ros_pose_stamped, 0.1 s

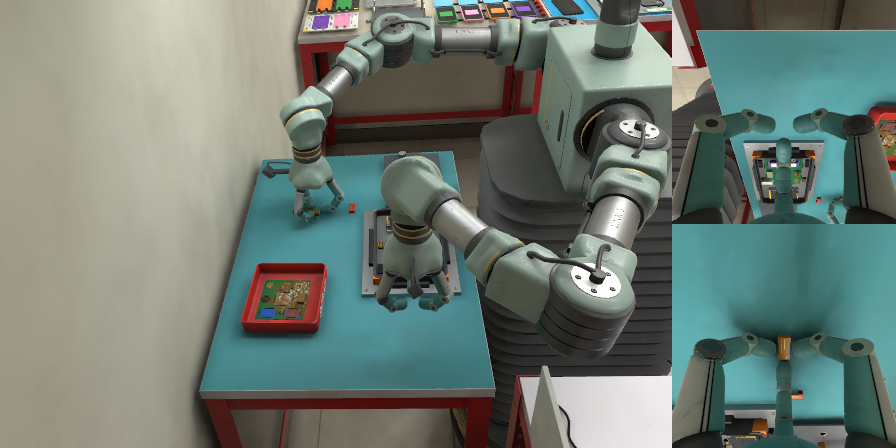R 591 -24 4, 0 0 -100, -50 -87 0, 22, tips 0 -19 132, 17 9 132, -17 10 133. L 385 346 94, 0 0 -100, 86 51 0, 22, tips 0 20 132, 16 -10 133, -16 -10 133. Base. Camera 403 1055 825, 10 -78 -62, -99 -6 -9
right_pose: {position: {x: 0.5908, y: -0.0241, z: 0.0043}, orientation: {x: 0.967, y: -0.256, z: 0.000, w: 0.002}}
right_gripper: {position: 0.0223}
right_thumb: {thumb_x: 0.0000, thumb_y: -0.0188, thumb_z: 0.1323}
right_index: {index_x: 0.0169, index_y: 0.0093, index_z: 0.1322}
right_middle: {middle_x: -0.0168, middle_y: 0.0096, middle_z: 0.1326}
left_pose: {position: {x: 0.3855, y: 0.3457, z: 0.0938}, orientation: {x: 0.497, y: 0.868, z: 0.000, w: 0.002}}
left_gripper: {position: 0.0225}
left_thumb: {thumb_x: 0.0000, thumb_y: 0.0199, thumb_z: 0.1325}
left_index: {index_x: 0.0163, index_y: -0.0097, index_z: 0.1327}
left_middle: {middle_x: -0.0162, middle_y: -0.0097, middle_z: 0.1326}
base: {forward: 0.0000, left: 0.0000, turn_left: 0.000}

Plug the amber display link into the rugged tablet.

right_pose: {position: {x: 0.5907, y: -0.0241, z: 0.0043}, orientation: {x: 0.967, y: -0.256, z: -0.001, w: 0.002}}
right_gripper: {position: 0.0137}
right_thumb: {thumb_x: 0.0000, thumb_y: -0.0138, thumb_z: 0.1323}
right_index: {index_x: 0.0129, index_y: 0.0073, index_z: 0.1322}
right_middle: {middle_x: -0.0128, middle_y: 0.0077, middle_z: 0.1326}
left_gripper: {position: 0.0229}
left_thumb: {thumb_x: 0.0000, thumb_y: 0.0194, thumb_z: 0.1317}
left_index: {index_x: 0.0171, index_y: -0.0098, index_z: 0.1328}
left_middle: {middle_x: -0.0167, middle_y: -0.0099, middle_z: 0.1323}
base: {forward: 0.0001, left: 0.0001, turn_left: 0.000}
